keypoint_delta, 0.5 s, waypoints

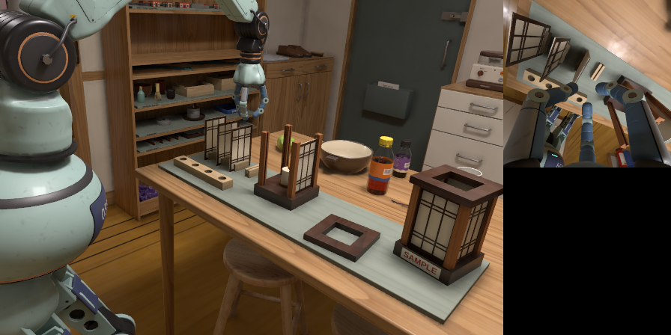R 6 312 1171, 0 100 0, 71 -1 -70, 32, tips 0 -24 147, 20 12 147, -20 12 146. Base. Camera 510, 2 38 92, 100 -6 0

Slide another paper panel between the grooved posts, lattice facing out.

R489518515496499504503499498t500500500i500500499m500500500 B500500500
